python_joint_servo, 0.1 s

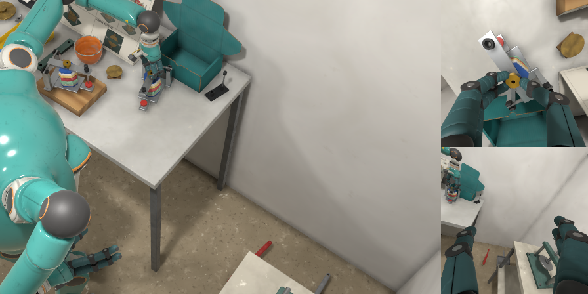R joints 168 65 74 144 -133 -115 -132, 155 -370 347, 90 42 -9, 40 -76 52, 126, tips 0 -75 146, 12 74 147, -12 74 147. L joints 77 79 -62 106 -87 88 155, 455 319 120, 2 1 -100, -35 94 0, 16, tips 0 17 145, 12 -16 146, -12 -17 146. Torso joints 473. Base. Camera 143 -971 1629, 25 51 -83, 95 -31 10
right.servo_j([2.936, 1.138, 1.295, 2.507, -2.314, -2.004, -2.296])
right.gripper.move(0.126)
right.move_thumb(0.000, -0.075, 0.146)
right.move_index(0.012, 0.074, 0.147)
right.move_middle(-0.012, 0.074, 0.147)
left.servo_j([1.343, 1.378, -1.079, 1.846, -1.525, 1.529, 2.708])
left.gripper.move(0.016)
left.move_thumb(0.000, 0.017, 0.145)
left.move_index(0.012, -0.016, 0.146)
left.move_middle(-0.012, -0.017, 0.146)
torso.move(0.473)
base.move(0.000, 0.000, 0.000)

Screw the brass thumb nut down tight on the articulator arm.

left.servo_j([1.335, 1.377, -1.077, 1.846, -1.529, 1.523, 2.593])
left.gripper.move(0.001)
left.move_thumb(0.000, 0.004, 0.140)
left.move_index(0.012, -0.007, 0.143)
left.move_middle(-0.012, -0.006, 0.143)
